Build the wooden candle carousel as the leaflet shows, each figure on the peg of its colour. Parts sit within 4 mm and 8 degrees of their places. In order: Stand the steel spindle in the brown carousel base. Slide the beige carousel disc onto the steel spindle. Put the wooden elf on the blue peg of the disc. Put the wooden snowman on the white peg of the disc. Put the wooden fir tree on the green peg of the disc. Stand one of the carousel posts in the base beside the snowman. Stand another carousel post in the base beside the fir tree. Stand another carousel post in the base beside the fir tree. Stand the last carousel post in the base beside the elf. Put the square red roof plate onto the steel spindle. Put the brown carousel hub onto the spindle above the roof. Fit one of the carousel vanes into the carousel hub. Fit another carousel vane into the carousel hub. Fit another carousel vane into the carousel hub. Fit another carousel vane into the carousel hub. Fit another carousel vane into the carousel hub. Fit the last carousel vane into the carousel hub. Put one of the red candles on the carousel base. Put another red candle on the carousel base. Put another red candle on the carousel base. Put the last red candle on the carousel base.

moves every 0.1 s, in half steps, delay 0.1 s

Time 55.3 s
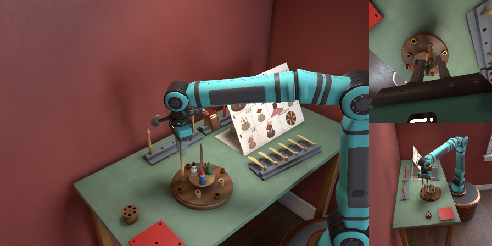C534 R488698498500600501463500593030

R447444563500502500500
R424458591500504500500
R407470611500506500500
R397486622499506502503
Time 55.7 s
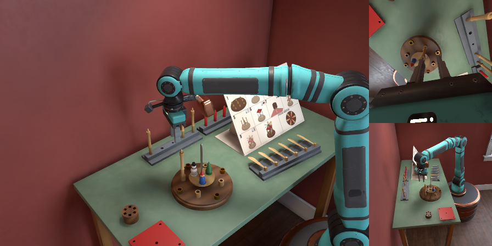C534 R481688506501600500464500593030

R394500627
R399518620501504503500
R409532611
R425542590502502501500
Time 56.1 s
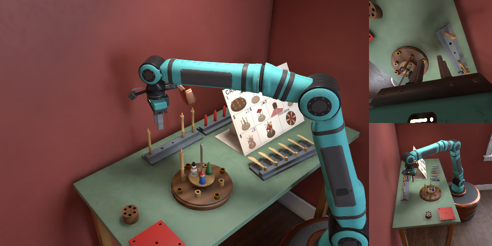C534 R465687525500600500466500594033

R447546568
R466544542
R484538521
R495526508
